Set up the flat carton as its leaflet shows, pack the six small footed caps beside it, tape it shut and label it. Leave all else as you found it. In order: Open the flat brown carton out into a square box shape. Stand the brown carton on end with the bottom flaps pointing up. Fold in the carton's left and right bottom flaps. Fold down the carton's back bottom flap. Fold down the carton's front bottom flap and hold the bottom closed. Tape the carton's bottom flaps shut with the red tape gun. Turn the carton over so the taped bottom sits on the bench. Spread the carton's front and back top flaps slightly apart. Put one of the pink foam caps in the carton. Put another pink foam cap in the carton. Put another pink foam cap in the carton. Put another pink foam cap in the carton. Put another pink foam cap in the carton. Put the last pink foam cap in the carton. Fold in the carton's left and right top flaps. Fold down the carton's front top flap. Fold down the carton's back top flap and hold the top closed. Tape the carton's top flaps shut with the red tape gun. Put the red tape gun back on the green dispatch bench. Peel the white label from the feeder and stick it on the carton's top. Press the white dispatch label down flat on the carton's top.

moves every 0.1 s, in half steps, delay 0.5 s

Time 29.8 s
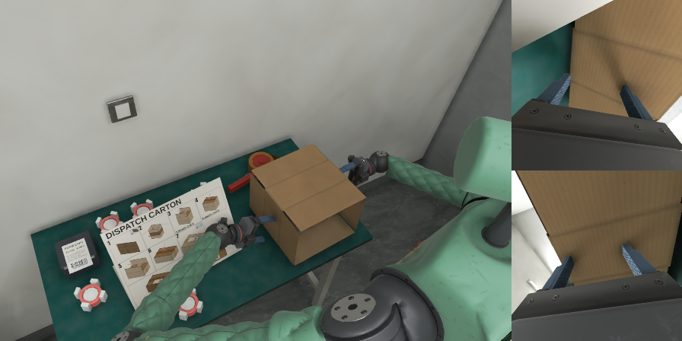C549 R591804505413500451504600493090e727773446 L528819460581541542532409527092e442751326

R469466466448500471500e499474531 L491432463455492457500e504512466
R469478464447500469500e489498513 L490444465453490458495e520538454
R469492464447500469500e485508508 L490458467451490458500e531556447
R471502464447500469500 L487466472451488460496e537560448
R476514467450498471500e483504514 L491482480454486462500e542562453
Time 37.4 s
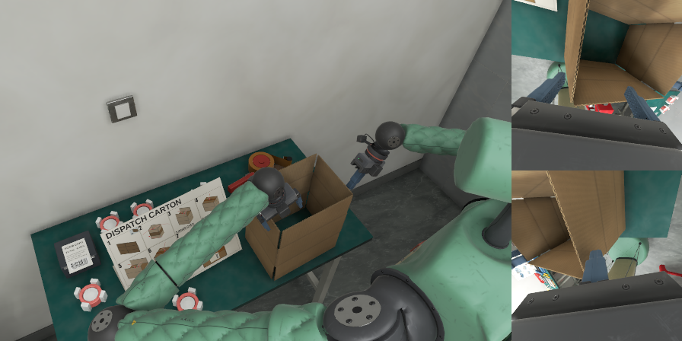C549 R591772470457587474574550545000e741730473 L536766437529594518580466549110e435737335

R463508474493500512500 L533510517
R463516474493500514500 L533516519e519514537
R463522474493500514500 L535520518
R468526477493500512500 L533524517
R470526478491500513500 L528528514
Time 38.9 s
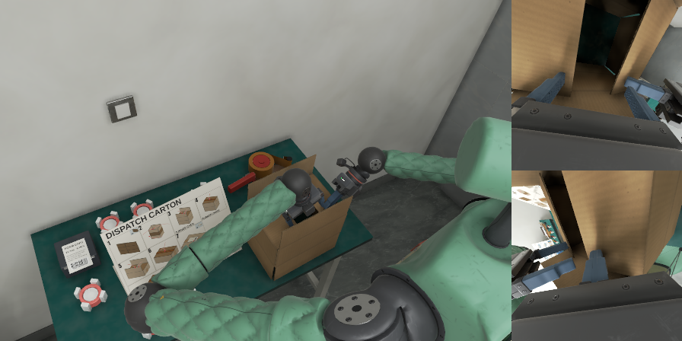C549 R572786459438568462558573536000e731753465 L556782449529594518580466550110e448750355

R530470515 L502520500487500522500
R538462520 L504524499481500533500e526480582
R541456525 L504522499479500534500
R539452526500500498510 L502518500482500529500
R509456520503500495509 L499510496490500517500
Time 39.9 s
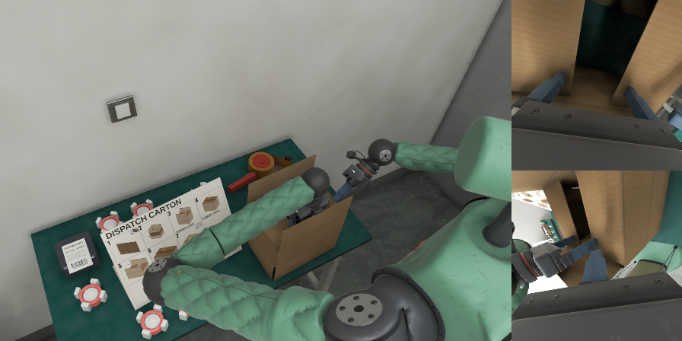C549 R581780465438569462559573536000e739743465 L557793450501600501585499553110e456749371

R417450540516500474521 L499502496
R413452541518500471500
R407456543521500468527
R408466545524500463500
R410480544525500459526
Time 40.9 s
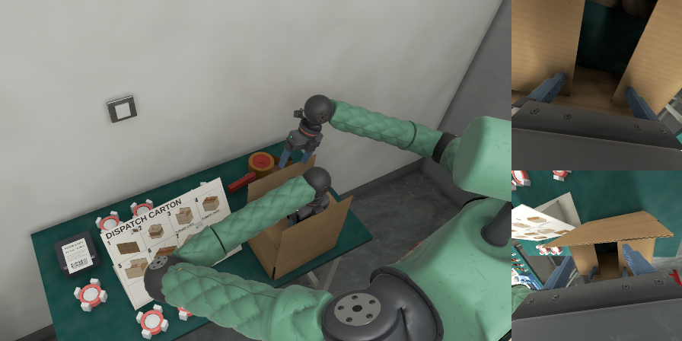C549 R541759485478596486582527550100e676749496 L557794450500600501585499553110e457749373

R507512486
R510498481498500499500
R512496474493500496500e497490505
R517496467486500491500e495474512
R520498464481500488500e495464515
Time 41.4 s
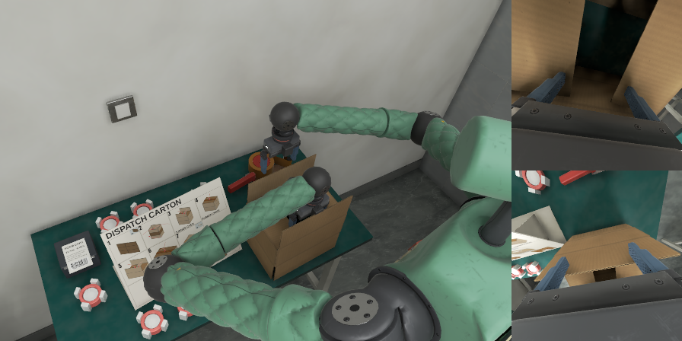C549 R533768489501600500585500552110e656735505 L557794450500600501585499553110e458749373

R521504460474500484500e491468514
R523514458471500482500e489490505
R521524460474498484500 L497502497
R520534462481498488500
R518542465
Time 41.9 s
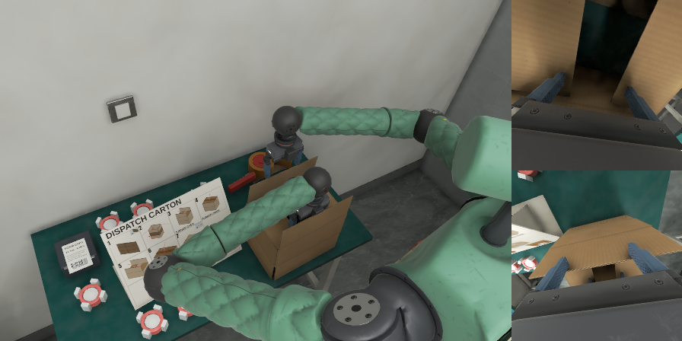C549 R537769484505600493585500552110e657733506 L557794450500600501585499553110e457749373

R516546472497500497500
R513546476
R509546479
R506540484
R505534488
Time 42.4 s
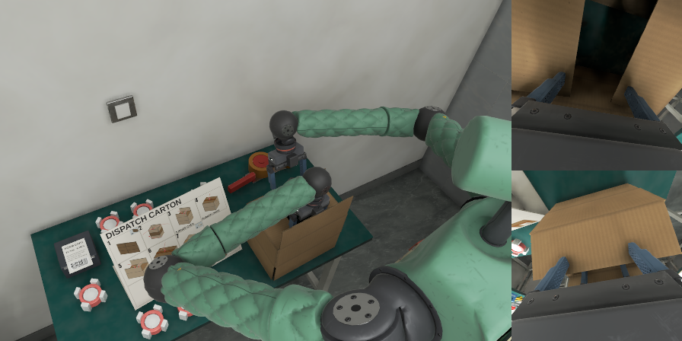C549 R542775475516595473585500552110e658731507 L557794449500600500585499553110e457749373

R504528491
R503524493
R501516496
hold
hold
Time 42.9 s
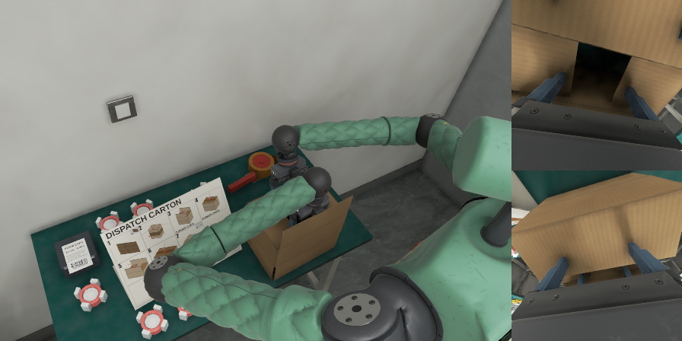C549 R545785470517594472585500552110e660736504 L557794449500600501585499553110e457749373

R500508498
R500510498 L499498496
R500508498 L501484494
L502464491500500500494
L504440489503500503500
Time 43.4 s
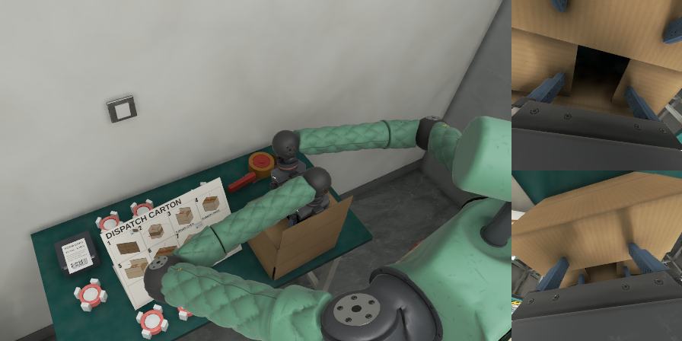C549 R545789470517595472585500552110e661738503 L557794450500600501585499553110e457749373

L505420488508500506478
R501508496 L511406487517500510500e490458527
L515402484524500515478e491452533
L520406481531500519500
L525416477536500522476e505454546
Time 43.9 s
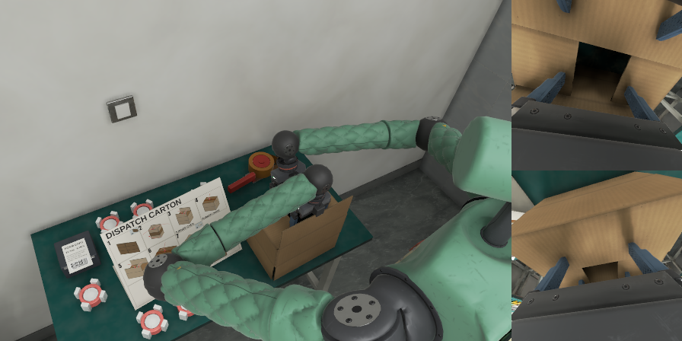C549 R545789470517595472585500552110e661739503 L557789449500600501585500553109e457748374

L531434474537500524500e502430559
L532454472537500524476e505402571
R501508496504500501500 L532480472539500524500e514394575
R501508496507500504500 L529508475536500522478e526404574
R501510496512500507500 L524534480534500521500e538412575
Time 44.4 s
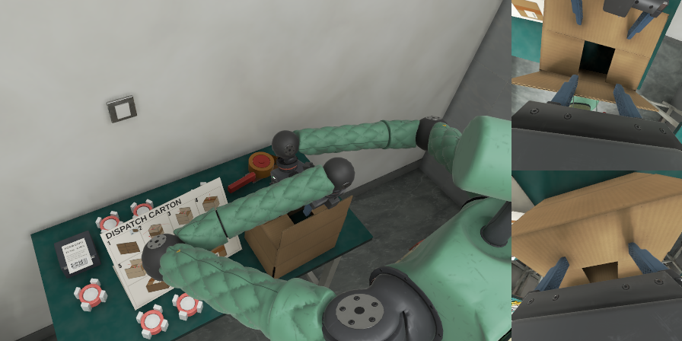C549 R545789470517595472585500552110e661738503 L561766445487597521585500553055e456738382

R501512496517500510500 L515550486531500519500e545430567
R501512496514500509500 L506552492519500512500e530466538
R499510496512500507500 L500542498507500504500
L496524499
R499510496 L495508497500500500500
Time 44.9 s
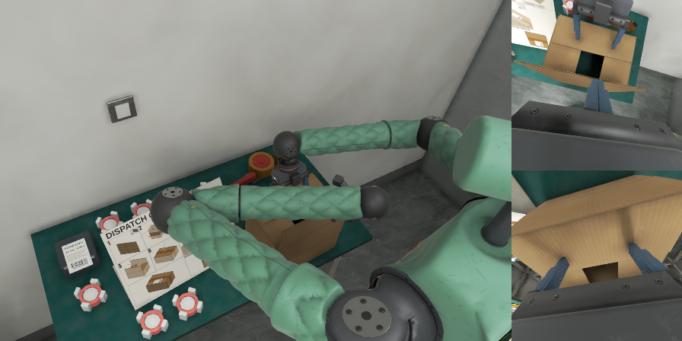C549 R545789470515596476585500552110e661738503 L569760439468579552585500553000e462715402

hold
hold
hold
hold
L494496501
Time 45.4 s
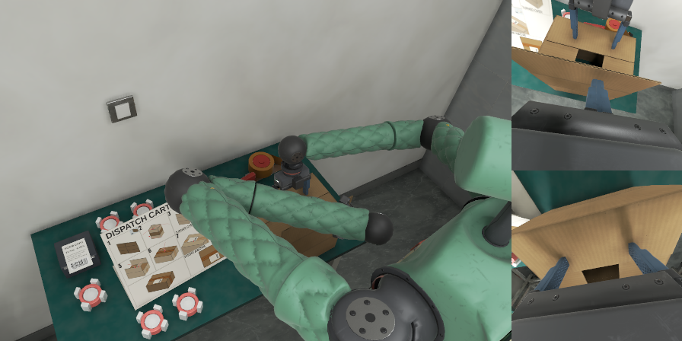C549 R545790470509599485585500552110e663738503 L570771439462569561585500553000e469708412

L489496507500502500500
L485496514
L482496521e478476487
L480498527e478476487
L481500531e478482485
L477506534e477486483
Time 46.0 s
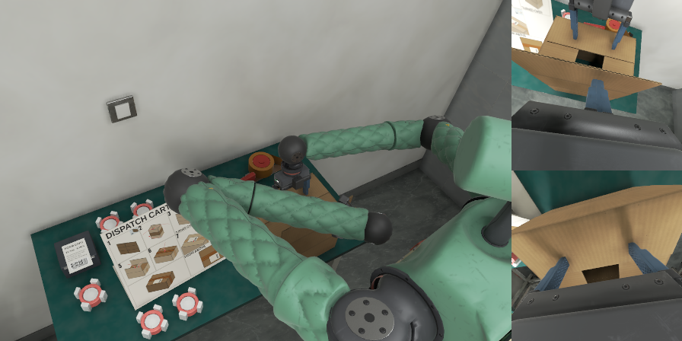C549 R545790470509599485585500552110e663738503 L569770439462569561585500553000e469708411

L476512537e477486483
R501510496 L474520537e482490484
L476524537
L477530532
L480532527
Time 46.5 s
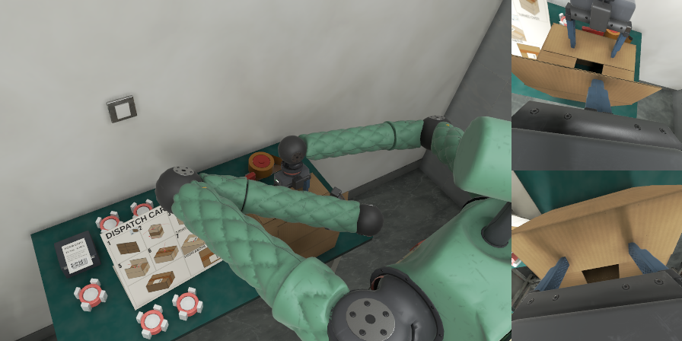C549 R545790470509599486585500552110e663738503 L565771446463570561585500552000e465704409

L482534521
L486536518e497508495
L489538513
L490536511
L493532506
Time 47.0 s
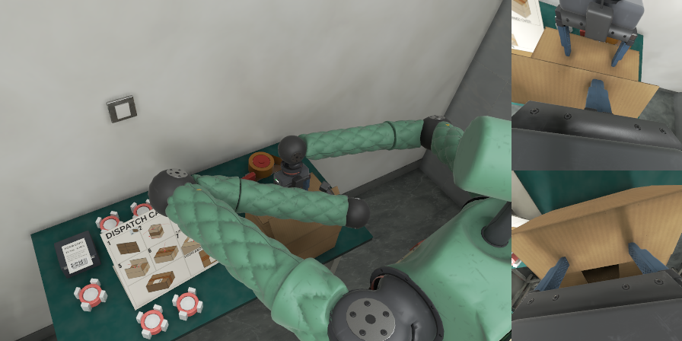C549 R545790470509599486585500552110e663738503 L559777455463570562586500552000e461703406

L495524503500502502518
L501514504500516500500e490486494
L506506509500530500537e481468490
L509500510500538500500e478460487
L508500506500540500530e474454484
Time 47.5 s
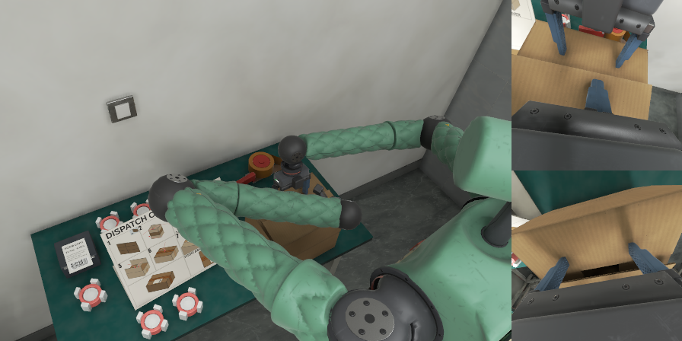C549 R545790470509599486585500552110e663738503 L557785460463569562586500552000e461706405

L508500506500542500500
L506500509500538500500
L501498514500524500500
L492498518
L488500519e495486497
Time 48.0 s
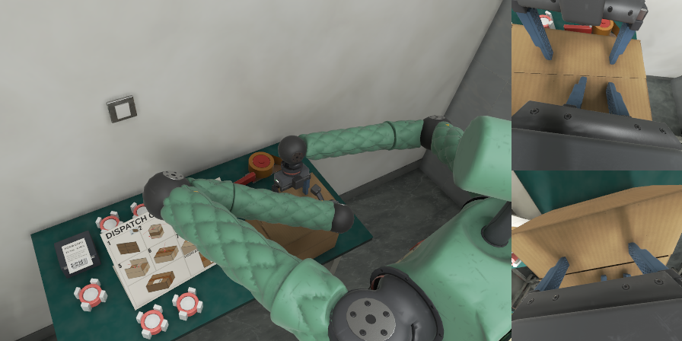C549 R545790470509599486585500552110e663738503 L558788462477569568595500532047e459702403

L488502517
L493506512
R501506496 L497512503
R500486498 L498510499500500500500
R494464508502502500495
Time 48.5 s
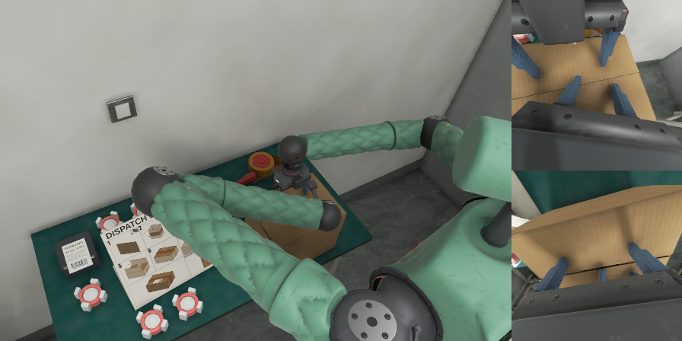C549 R545790470509599486585500552110e664738503 L558788466491569572599500512055e454694400

R474448531510512498500
R456450556518526496484e450470516
R437478581528540495500e433476512
R423504601538552495490e419488505
R420522605541556492500e407496499
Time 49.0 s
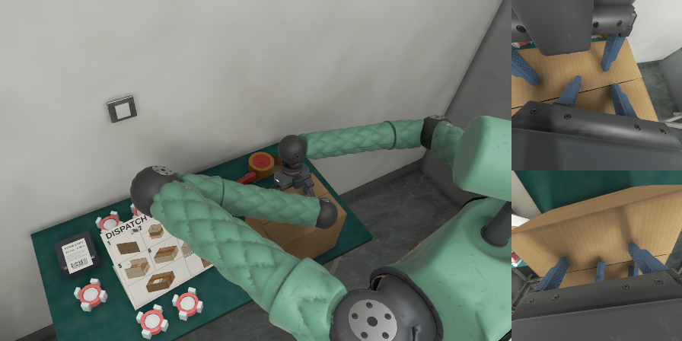C549 R545788470509599485585500552110e663737503 L557788468492569572599500511055e454693400

R422528605541558492490e402500493
R422534605544560494500e394502486
R428538602544560494488e390504479
R434548596548564493500e380510471
R440554586550566492489e375516460
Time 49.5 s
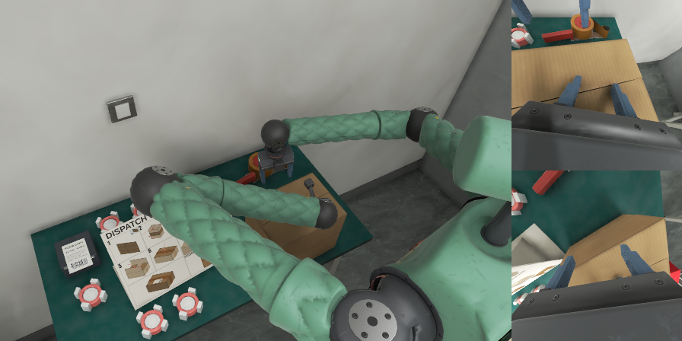C549 R531783490512599505597488520084e651732506 L557788468492569572599500511055e454693400

R453560569550566492500e375522450
R465566553548564493495e383528441
R484582535538550495500e404536441
R497594521526532498500e429540445
R507586513514514499500
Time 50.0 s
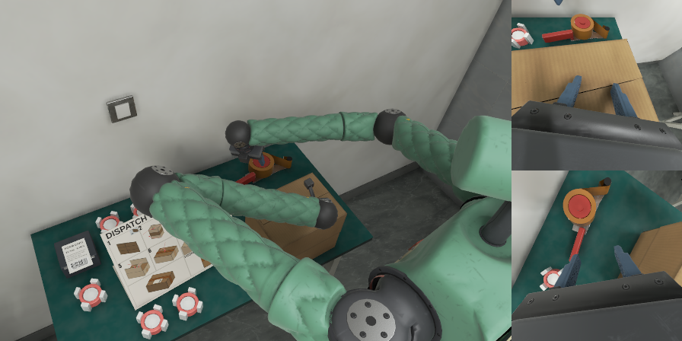C549 R512794517530591530590484460053e625732503 L557788468492569572599500511055e454693400

R510566506
R509534502 L504508499
hold
R501500498
hold
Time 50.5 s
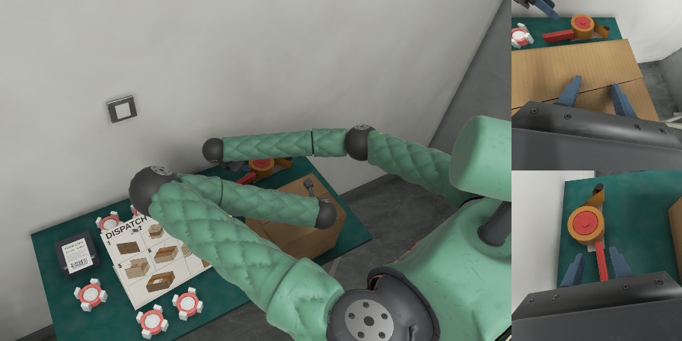C549 R506814529550577540562499422046e601739491 L556788468492568572599500511055e454693400

hold
hold
hold
hold
hold
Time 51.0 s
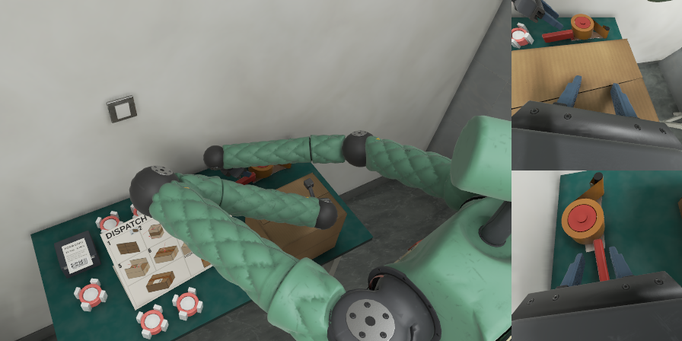C549 R506821529550576540563500422046e600743488 L556788468492569572599500511055e454693400

Le494514491
R502496500 Le486542475
Le480568460
R501496498 Le479572456
Le483574455
Le487574454
Le491574455
Le493572454
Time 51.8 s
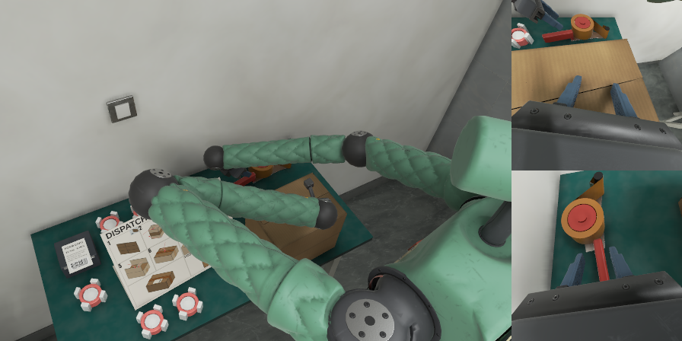C549 R506821529550576540563500422046e600743488 L557788468492569572599500511055e453697398

Le495572454
Le499558463
hold
hold
R504512501
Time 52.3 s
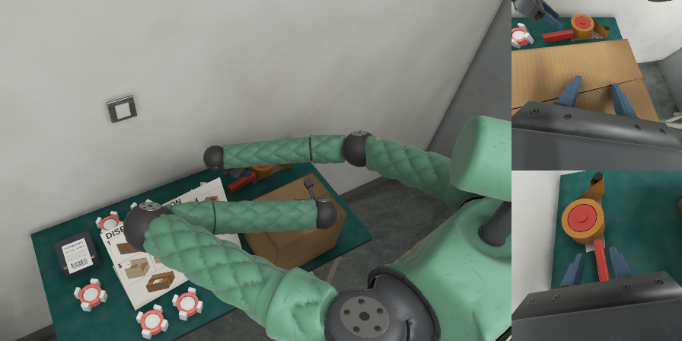C549 R506821529550576540563500422046e600743488 L556788468492569572599500511055e449715387

R509530502
R511546504500502500500
R511554504e471518472
R511554502
R509544504
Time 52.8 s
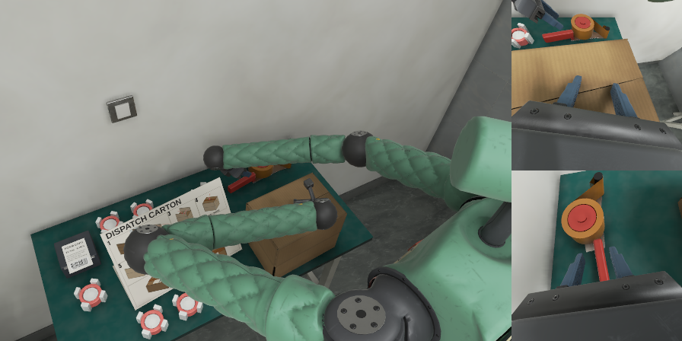C549 R506821529550576540563500422046e600743488 L556788468492568572599500511055e449725381

R509536504
R507526503500500502460
R506514501500500502460
R502504500500500500460
R502498500500500500466
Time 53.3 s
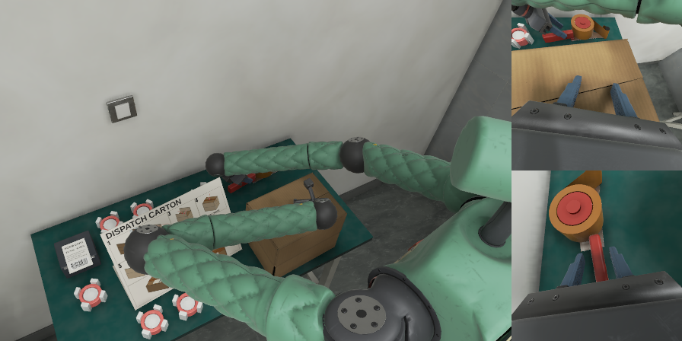C549 R508833530551576540562500421046e598747484 L556788468492568572599500511055e449725380

hold
hold
hold
R501496498
R501494498
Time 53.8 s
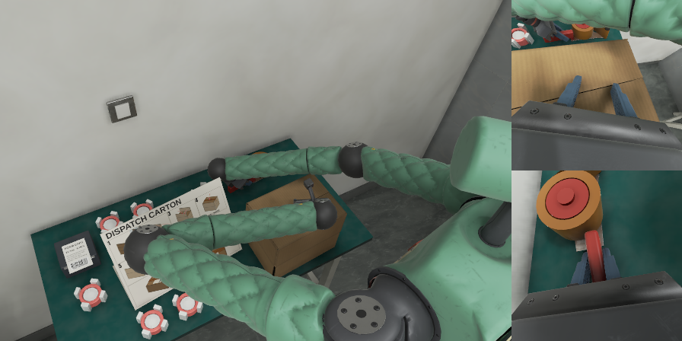C549 R509840531551576540562500421022e597750481 L556788468492568572599500511055e449725380

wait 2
R500480498
R499458496
R497432495e491474513
R493416489e490468517
R489404490e488464517
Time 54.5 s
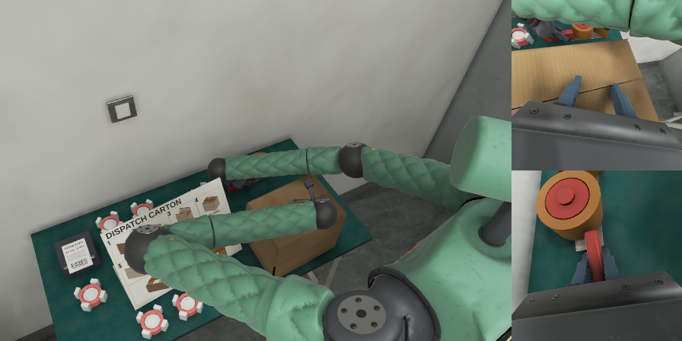C549 R509840531551577540562500421022e597750481 L556788468492568572599500511055e449725380

R487400489e489464515
R490400486498498499500e492466516
R497402478494496499500e500468518
R512400464485488499500e521472526
R523400451476482502500e537458536
